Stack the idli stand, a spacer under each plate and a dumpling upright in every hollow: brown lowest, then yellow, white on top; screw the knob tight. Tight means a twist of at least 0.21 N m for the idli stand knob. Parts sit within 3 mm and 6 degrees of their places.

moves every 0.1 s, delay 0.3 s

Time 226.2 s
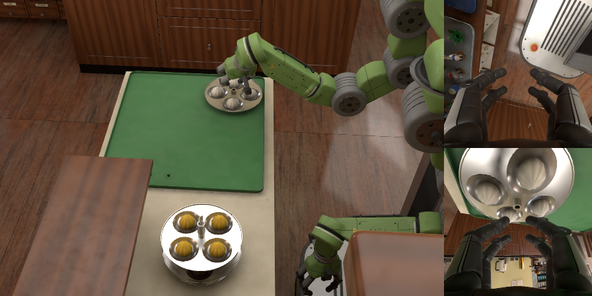C545 R508750576482579559404500471026t518479647i518521647m482521647r482479647e588735535 L566833442500600500598500521039t518527647i518473647m482473647r482527647e636741428

R501506500
hold
hold
Rt500503500i500497500m500496500r500503500
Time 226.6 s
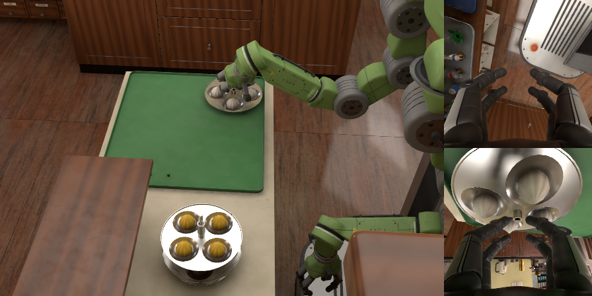C545 R508756576482579559404500471026t518479647i518521647m482521647r482479647e590737535 L566833442500600500598500521039t518527647i518473647m482473647r482527647e636741428

Rt500505500i500495500m500494500r500506500
Ri500495500m500494500
Rt500505500i500495500m500494500r500506500
Rt500505500i500495500m500494500r500506500
Rt500505500i500495500m500494500r500506500
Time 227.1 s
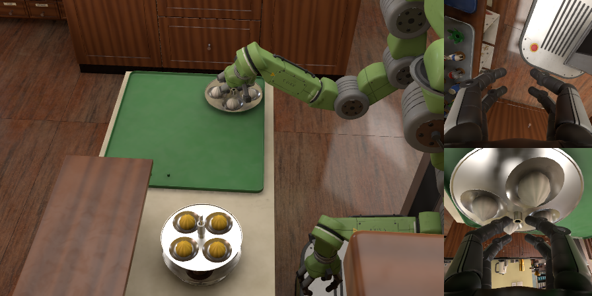C545 R508757576482579559404500471021t518481647i518519647m482519647r482481647e590737535 L566833442500600500598500521039t518527647i518473647m482473647r482527647e636741428

Rt500499500i500497500m500494500r500506500
Rt500499499i500500499m500494499r500506499
Rm500494499r500506499
Rt500507498i500491497m500494497r500506497
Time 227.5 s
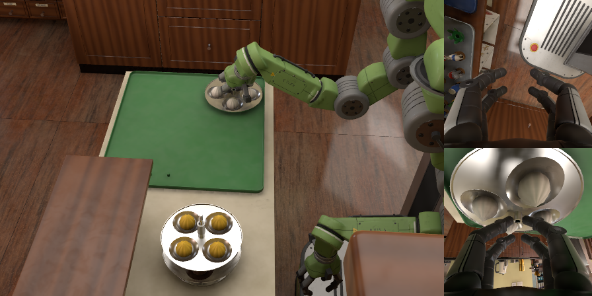C545 R508756576482579559404500471012t518486647i518514647m482511647r482489647e590737535 L567833442500600500598500521039t518527647i518473647m482473647r482527647e636741428

Rt500511496i500484494m500488494r500511494
Rt500515495i500479492m500483491r500516491
Ri500480491
hold
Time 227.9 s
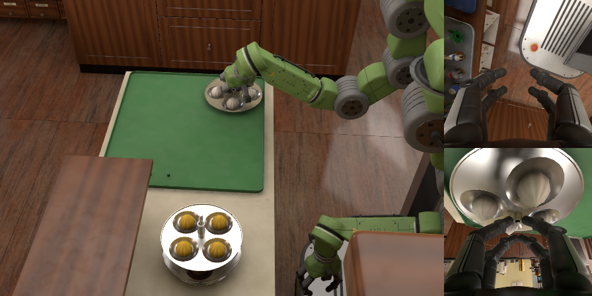C545 R508757576482579559404500471011t518486646i518513647m482506646r482494646e590737535 L566833442500600500598500521039t518527647i518473647m482473647r482527647e636741428

Rm500485492
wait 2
R501492500
R501484500e497492500 Le501500500
R500476500e494489500
R500471498e492488500 Le499500500
R500469494
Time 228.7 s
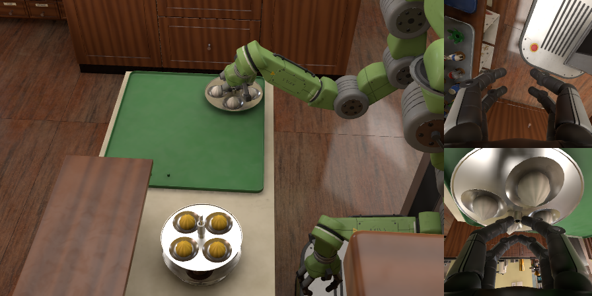C545 R508753576482579559404500471009t518487647i518513647m482505646r482494645e590735535 L566833442500600500598500521039t518527647i518473647m482473647r482527647e636741428

R500473488500499500500
R498477478500494500500
R497481468500488500500
R496482460500486500500
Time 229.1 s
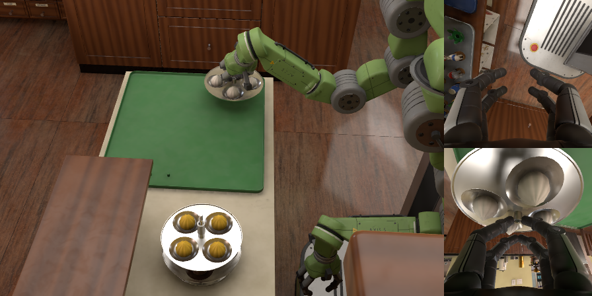C545 R508743574482579559405500470009t518487647i518513647m482505646r482494645e587732535 L566833442500600500598500521039t518527647i518473647m482473647r482527647e636741428

R495481454500485500500
R495481452500485500500
R495481452500485500500
R494480452500485500500
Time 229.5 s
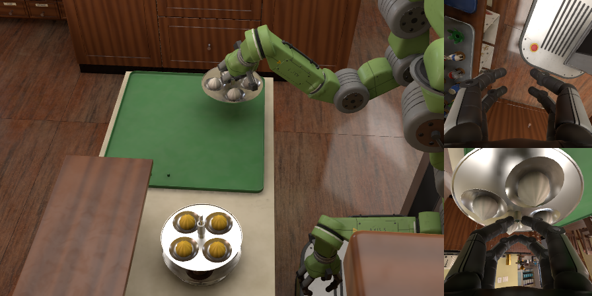C545 R505734559471579555411500454009t518487647i518513647m482505646r482494645e587728532 L566833442500600500598500521039t518527647i518473647m482473647r482527647e636741428

R494480452499485500500
R494482452499485500500
R494482452499485500500e495487486 Le500501500
R495483451499485500500e494488486
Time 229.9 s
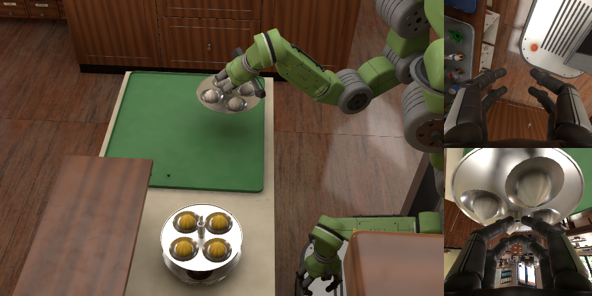C545 R502726537460578547424500435009t518487647i518513647m482505646r482494645e586725526 L566833442500600500598500521039t518527647i518473647m482473647r482527647e636741428

R495485451500484500500e492490484
R494486451500484500500e491491484
R494488451499484500500e491492483
R494489450499484500500e492493481
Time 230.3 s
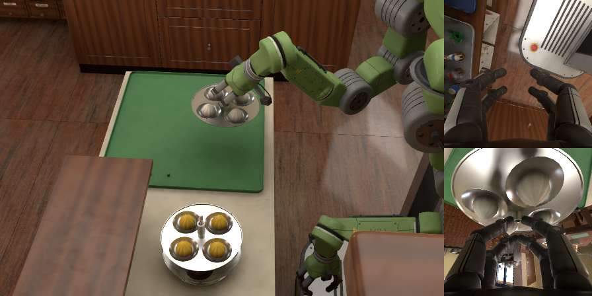C545 R498718512449578535444501417009t519487647i518513647m482505646r482494645e582718518 L567833442500600500598500521039t518527647i518473647m482473647r482527647e636741428

R494490450499485500500e491492481
R494491450499485500500e492492481
R494493450499485501500e493492481
R493495450499485501500e493493480
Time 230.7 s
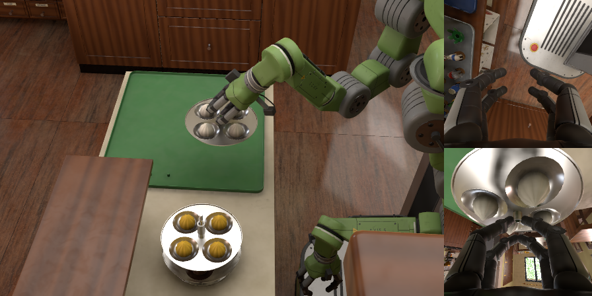C545 R495714490443579523464501407009t519487647i518513647m482505646r482494645e578714509 L566833442500600500598500521039t518527647i518473647m482473647r482527647e636741428

R493495450499484500500e490494480 Le500500500
R494496450499484500500e491494480
R494498450499484501500
R493499450499485501500
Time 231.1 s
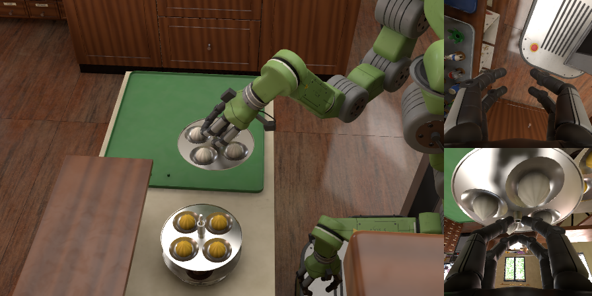C545 R492712469440579511483501401009t519487647i518513647m482505646r482494645e575711503 L566833442500600500598500521039t518527647i518473647m482473647r482527647e636742428

R493498450499485501500
R494498452499485500500
R494499456499486500500
R495498463499488501500
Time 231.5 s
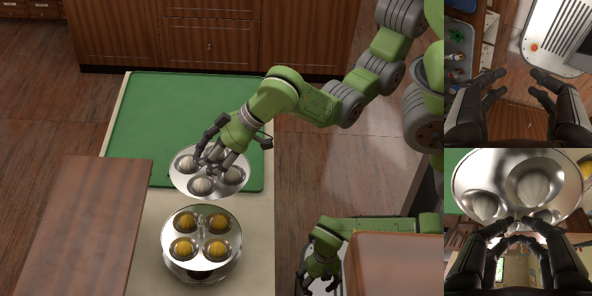C545 R487712443439579496509501400009t519487647i518513647m482505646r482494645e570707491 L566833442500600500598500521039t518527647i518473647m482473647r482527647e636742428

R496498470498490501500
R498498481498493501500
R499499489499495500500
R500499495
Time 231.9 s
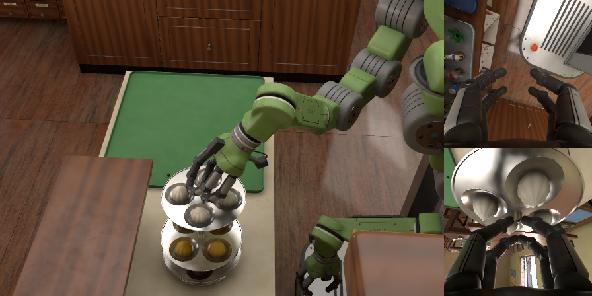C545 R485712425441579485526501403009t519487647i518513647m482505646r482494645e567702484 L566833442500600500598500521039t518527647i518473647m482473647r482527647e636742428

R500498498
R500498498499499501500
Rt500514493i500481492
hold
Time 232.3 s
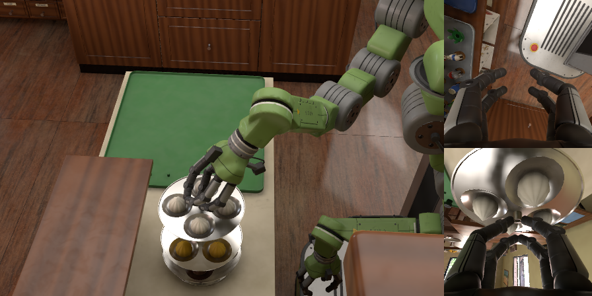C545 R484712422442579482530500405009t519487647i518513647m482505646r482494645e566700483 L566833442500600500598500521039t518527647i518473647m482473647r482527647e636742428

hold
hold
hold
R502498502
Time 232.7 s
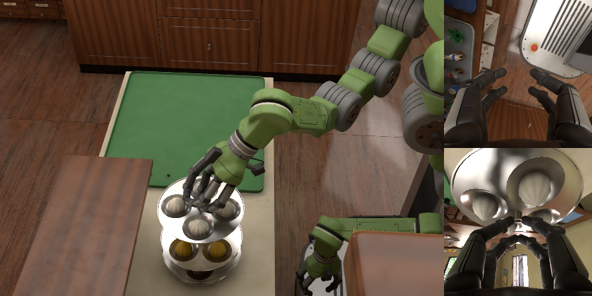C545 R484712421441579481531500405009t519488646i518513647m482505646r482494645e566701483 L566833442500600500598500521039t518527647i518473647m482473647r482527647e636742428

hold
hold
hold
R501504502500497499500
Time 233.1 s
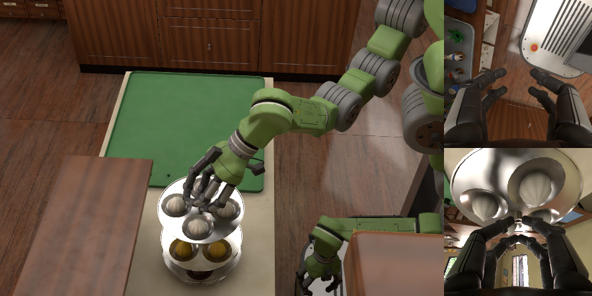C545 R484712421441579481531500405009t519488646i518513647m482505646r482494645e566701483 L566833442500600500598500521039t518527647i518473647m482473647r482527647e636742428

R501509502499495499500
R500511502499495499500t500512495i501480491
R500511502499495499500
R501508501
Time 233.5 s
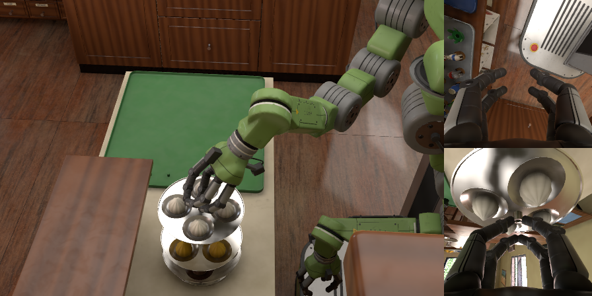C545 R484714422443579478535499406009t519488646i518513647m482505646r482494645e566703484 L566833442500600500598500521039t518527647i518473647m482473647r482527647e636742428

R501504500
R502501500
R503499500
R503499502
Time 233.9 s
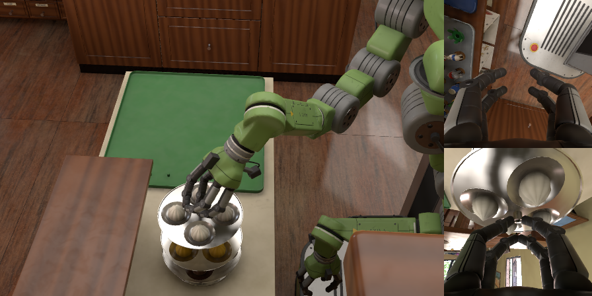C545 R484718422444579475539498408009t519488646i518513647m482505646r482494645e566705486 L566833442500600500598500521039t518527647i518473647m482473647r482527647e636742428

hold
R501499503
R500499502
R500500501
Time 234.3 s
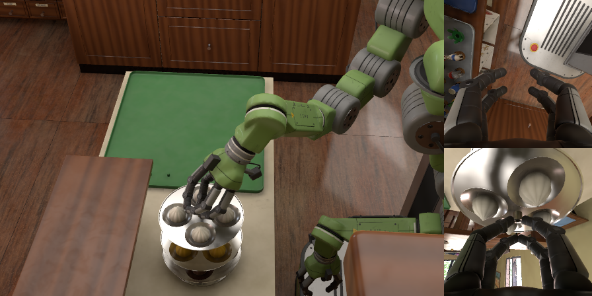C545 R484719422444579475539498408009t519488646i518513647m482505646r482494645e566706486 L566833442500600500598500521039t518527647i518473647m482473647r482527647e636742428

R501501501
hold
hold
hold
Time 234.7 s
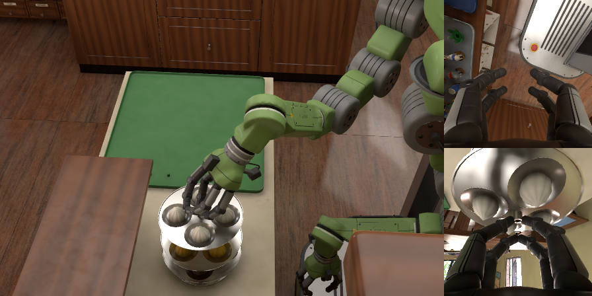C545 R484719422444579475539498408009t519488646i518513647m482505646r482494645e566706486 L566833442500600500598500521039t518527647i518473647m482473647r482527647e636742428

R502503501
R502508501i501480490
R502510501i501480490
R502508501i501480490
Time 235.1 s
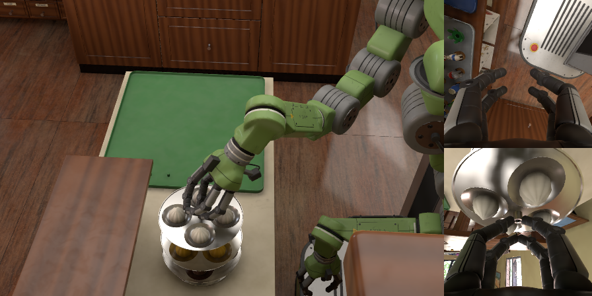C545 R484720422444579475539498408009t519488646i518513647m482505646r482494645e566706486 L566833442500600500598500521039t518527647i518473647m482473647r482527647e636742428

R502507501i501481491
R501505501t500510496i501485494m500488495r500511495
R502502501t500503498i500495498m500496498r500504498
Rt500499500i500501500m500501500r500499500
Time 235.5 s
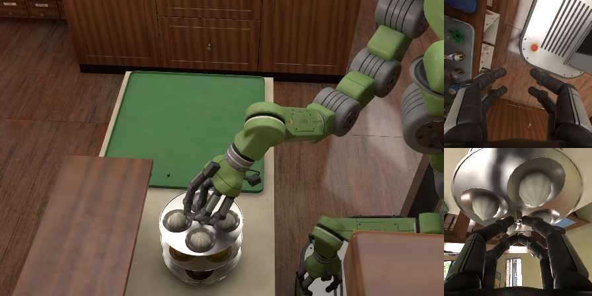C545 R484724422444579475539498408009t519488647i518513647m482505646r482494645e567708487 L566833442500600500598500521039t518527647i518473647m482473647r482527647e636742428

Rt500499500i500501500m500501500r500499500
R501499501t500498500i500501500m500502500r500498500
Rt500498500i500502500m500502500r500498500
Rt500495500i500505499m500507500r500493500
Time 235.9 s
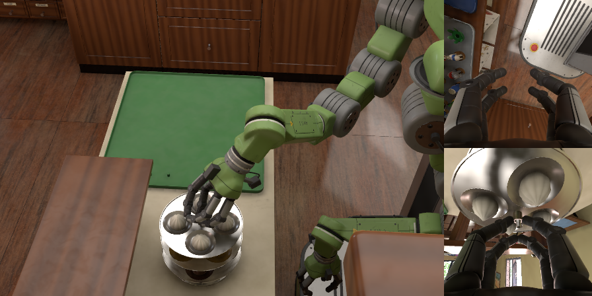C545 R484725422444579475539498408013t519486647i518515647m482507646r482493646e567709487 L566833442500600500598500521039t518527647i518473647m482473647r482527647e636742428

Rt500493500i500507499m500512500r500489500
Rt500495500i500505500r500489501
Rt500498500i500502500m500508501
hold
hold
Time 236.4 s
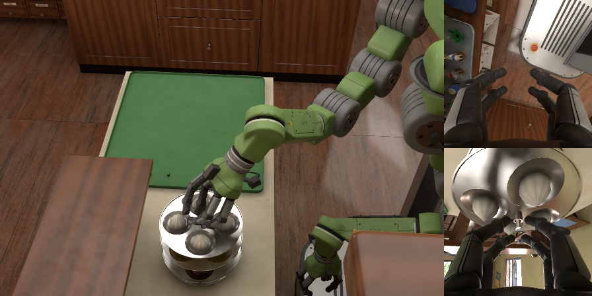C545 R484726422444579475539498408024t519480647i518520647m482515646r482485646e567709487 L566833442500600500598500521039t518527647i518473647m482473647r482527647e636742428

R501491501t500498500i500502500m500503500r500497500
R501483501
R501475501
R502471501
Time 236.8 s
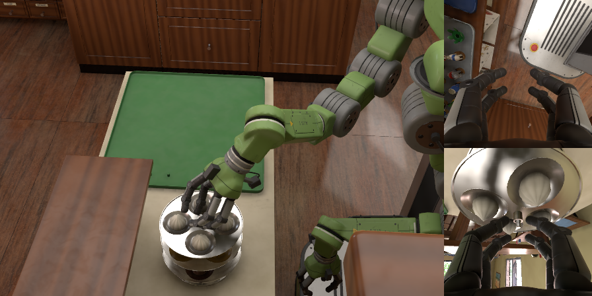C545 R484725422445579475539498408026t519479647i518521647m482520647r482480647e567709487 L566833442500600500598500521039t518527647i518473647m482473647r482527647e636742428

R501473501
R501482501
R501489501
hold
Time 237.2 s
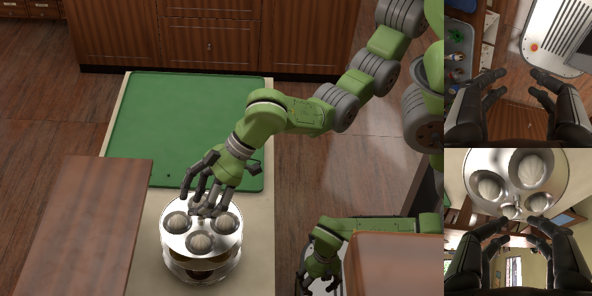C545 R484713422444579475539498408030t519477647i518523647m482523647r482477647e565703485 L566833442500600500598500521039t518527647i518473647m482473647r482527647e636742428

hold
hold
R501497501e501496501 L501497501e499494501
R501490501e501489501 L501491501e499488501
R501483501e500483500 L501484500e499483501
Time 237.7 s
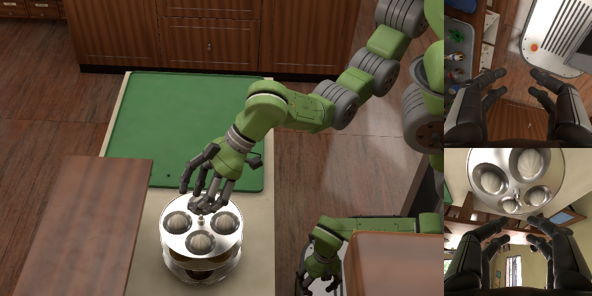C545 R484711422444579475539498408030t519477647i518523647m482523647r482477647e565701485 L566833442500600500598500521039t518527647i518473647m482473647r482527647e636742428

R502481501e500481500 L501480500e500481501
R502483501e500483500 L500482501e500483500
R501490501e500490500 L500490501e500491500
Le501498500
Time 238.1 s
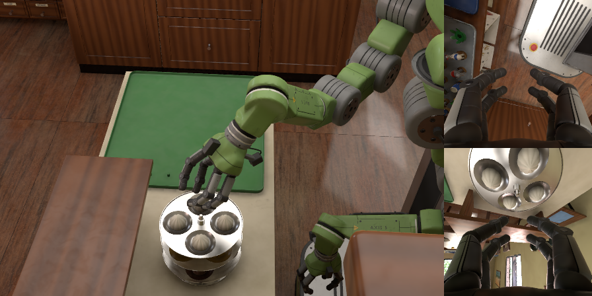C545 R484707422444579475539498408030t519477647i518523647m482523647r482477647e565697485 L567829442500600500598500521039t518527647i518473647m482473647r482527647e636737428

hold
hold
hold
hold
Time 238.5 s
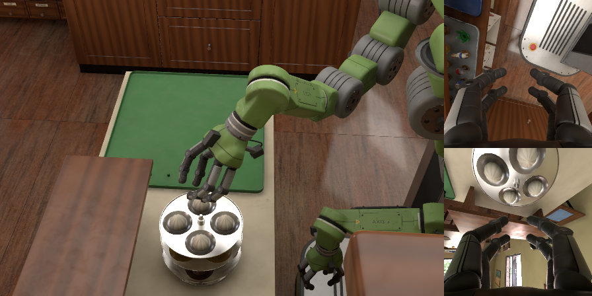C545 R484702422444579475539498408030t519477647i518523647m482523647r482477647e565692485 L566825442500600500598500521039t518527647i518473647m482473647r482527647e636733428

B502499506
B506495521
B510490538
B514487551
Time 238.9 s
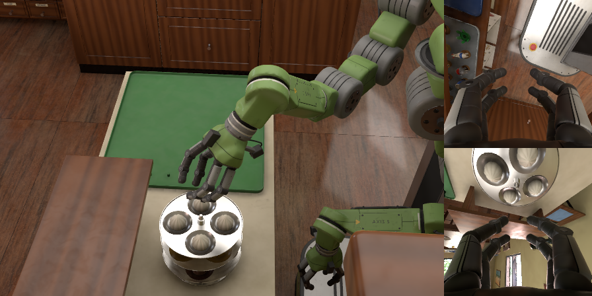C545 R484702421445579475539498408030t519477647i518523647m482523647r482477647e565692485 L567824442500600500598500522039t518527647i518473647m482473647r482527647e636733428

B516485556
B515486553
B511489542
B507494526
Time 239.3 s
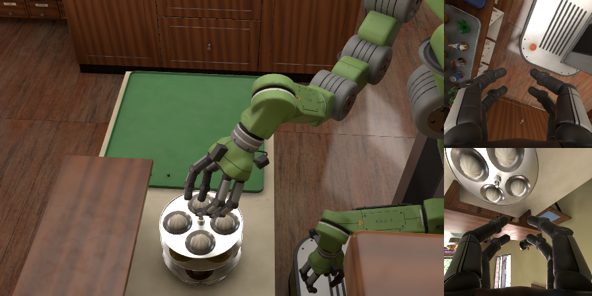C545 R489702407449579467552498415030t519477647i518523647m482523647r482477647e560692482 L568824440500600500593500536039t518527647i518473647m482473647r482527647e639733436

hold
hold
hold
hold
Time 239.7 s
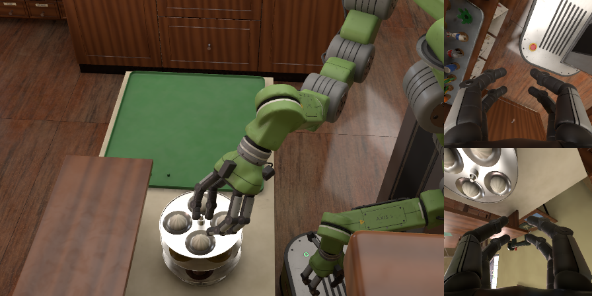C545 R493702400452579463559498419030t519477647i518523647m482523647r482477647e557692480 L568824439500600500590500544039t518527647i518473647m482473647r482527647e640733441

hold
hold
hold
hold
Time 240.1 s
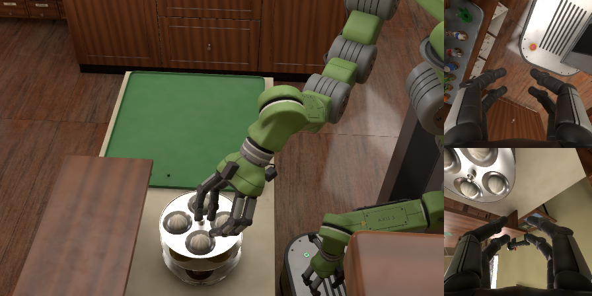C545 R493702399452579463559498419030t519477647i518523647m482523647r482477647e557692480 L569824438500600500590500543039t518527647i518473647m482473647r482527647e640733441

hold
R496499511500501500500t500496500i500504500m500504500r500496500
R490499522500502500500
R484499534500503500500
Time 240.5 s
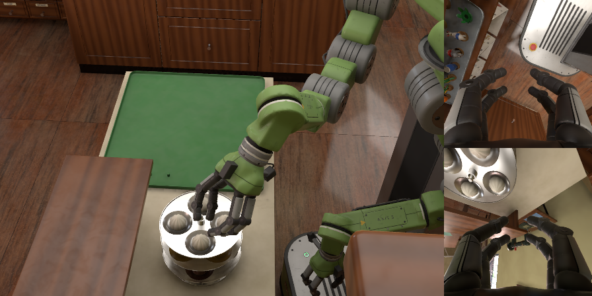C545 R493702399452579463559498419030t519477647i518523647m482523647r482477647e557692480 L568824438500600500590500543039t518527647i518473647m482473647r482527647e640733441

R480499542500503500500
R477499547500504500500
R476499549500504500500
R476499549501504500500
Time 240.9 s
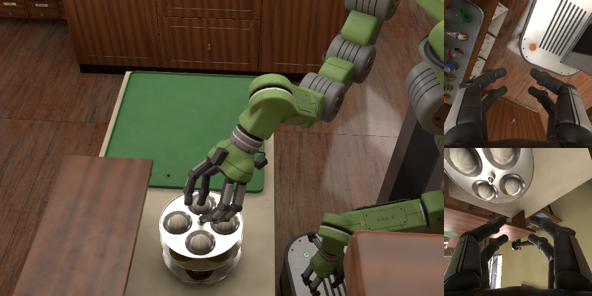C545 R486702413450579464556498417038t519473647i518527647m482527647r482473647e555696487 L568824439500600500590500543039t518527647i518473647m482473647r482527647e640733441

R476499550501504500500
R476500550501505500500
R475500550501505500500
R475499549500504501500
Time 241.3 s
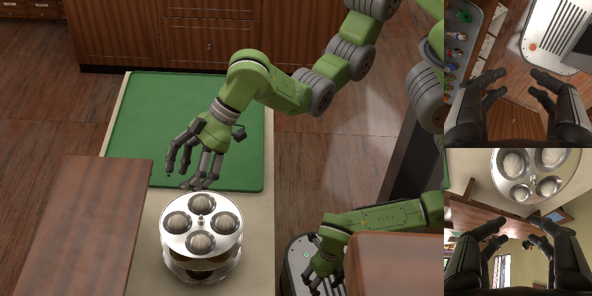C545 R477702432449579467552498414038t519473647i518527647m482527647r482473647e552700495 L568824439500600500590500543039t518527647i518473647m482473647r482527647e640733441

R475500549500504501500
R475504548501505500500
R474506547501506500500
R472512544501506500500
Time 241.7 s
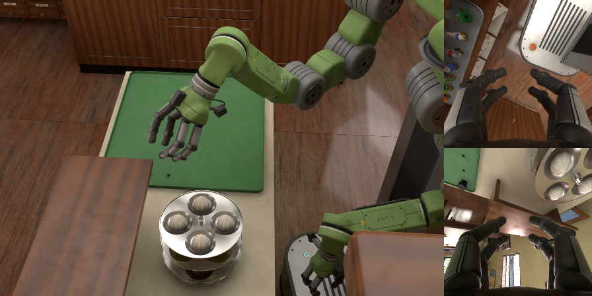C545 R464702456446579471546498411038t519473647i518527647m482527647r482473647e547703507 L568824439500600500590500543039t518527647i518473647m482473647r482527647e640733441

R470517540500506500500
R469523536500506501500
R468529532501505501500
R469534525500504501500
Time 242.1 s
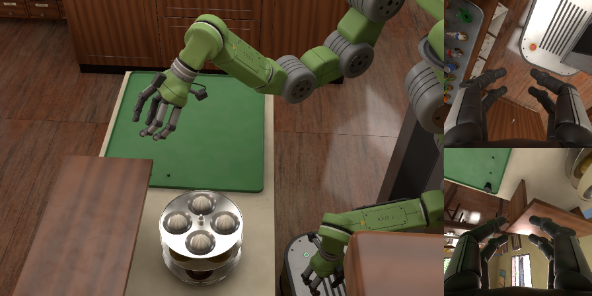C545 R453707473444579476539499408038t519473647i518527647m482527647r482473647e543704514 L568824439500600500590500543039t518527647i518473647m482473647r482527647e640733441

R470538519500504501500
R470541513500505501500
R472543508500505501500
R474543505500504501500
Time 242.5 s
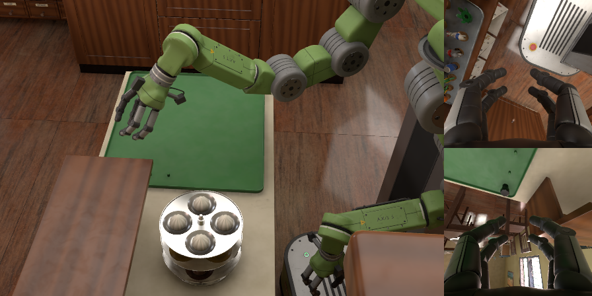C545 R437723487442579480531499405038t519473647i518527647m482527647r482473647e538709521 L568824439500600500590500543039t518527647i518473647m482473647r482527647e640733441

R477541502500504501500
R484529500
R492516499500501502500
R497508499
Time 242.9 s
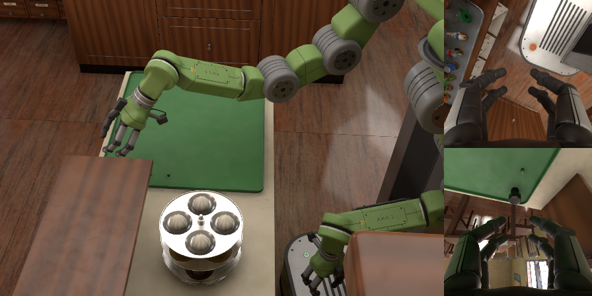C545 R425742490441580484525499403038t519473647i518527647m482527647r482473647e534710521 L568824439500600500590500543039t518527647i518473647m482473647r482527647e640733441

R498505499500501501500
hold
R500501500
hold
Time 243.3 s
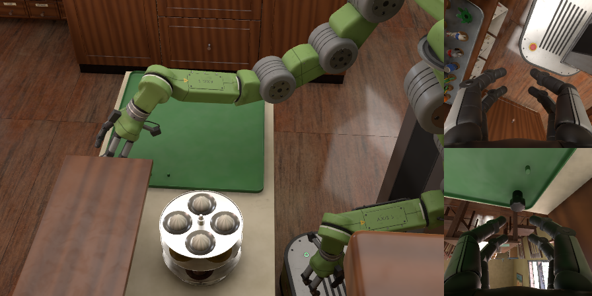C545 R422747490440579485524500403038t519473647i518527647m482527647r482473647e533710521 L568824439500600500590500543039t518527647i518473647m482473647r482527647e640733441

hold
R501499500
hold
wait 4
R501499500
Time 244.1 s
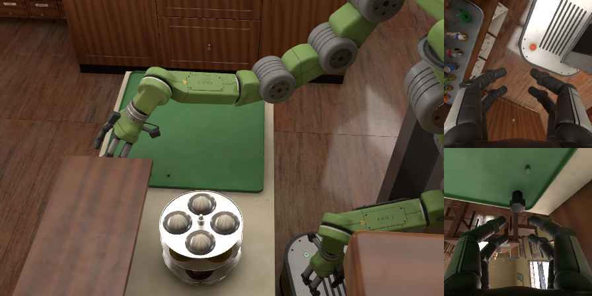C545 R421748490440579486523500403038t519473647i518527647m482527647r482473647e532710521 L568824439500600500590500543039t518527647i518473647m482473647r482527647e640733441

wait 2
R501508500500498500500
R501516500500496500500
R501517501
R501515501
R501509500
hold
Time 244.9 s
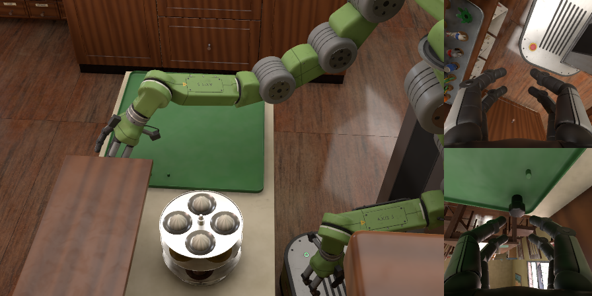C545 R421752490440579484526500403038t519473647i518527647m482527647r482473647e533711521 L568824439500600500590500543039t518527647i518473647m482473647r482527647e640733441

hold
Rt500503500i500496500m500497500r500503500
R501499501t500506500i500494500m500495500r500505500
Rm500495500r500505500
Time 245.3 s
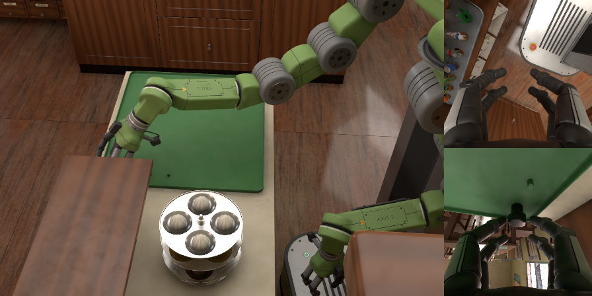C545 R421756490441579484527500404038t519473647i518527647m482527647r482473647e533712521 L568824439500600500590500543039t518527647i518473647m482473647r482527647e640733441

Rt500506500i500494500m500495500r500505500
Rt500506500i500494500m500495500r500505500
Rt500501500i500499500m500495500r500505500
Ri500499499m500495500r500505500
Rm500495500r500505500
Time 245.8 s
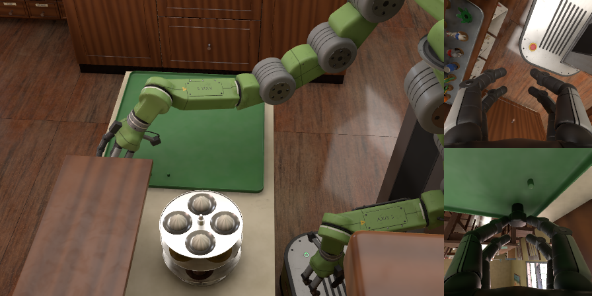C545 R421756490441579484527500404027t519479647i518522647m482522647r482478647e533712521 L568824439500600500590500543039t518527647i518473647m482473647r482527647e640733441

Rm500495500r500505500
Rm500495500r500505500
Rm500495500r500505500
Rm500494500r500505500
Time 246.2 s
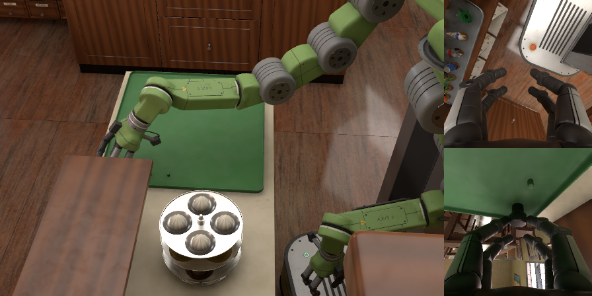C545 R421756490441579484527500404027t519479647i518522647m482516647r482484647e533712521 L568824439500600500590500543039t518527647i518473647m482473647r482527647e640733441

Rm500494500r500505500
Rm500494500r500505500
Rt500503499i500498499m500498499r500502499
Rt500506498i500492498m500494497r500506497
